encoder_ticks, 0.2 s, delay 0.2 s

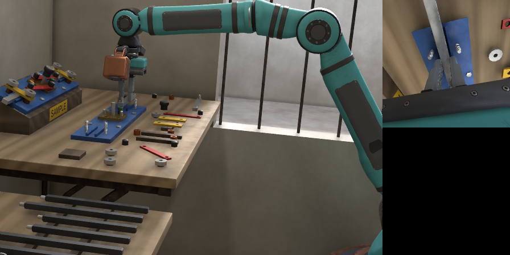R joints -3 26 71 0 82 -93, 918 52 51, 0 0 -100, -99 -11 0, 16. Camera 250 1839 447, 24 -94 -24, -96 -26 7
2009,2347,2853,2049,2987,994,16

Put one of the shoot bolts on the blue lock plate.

2009,2348,2869,2049,2971,988,0
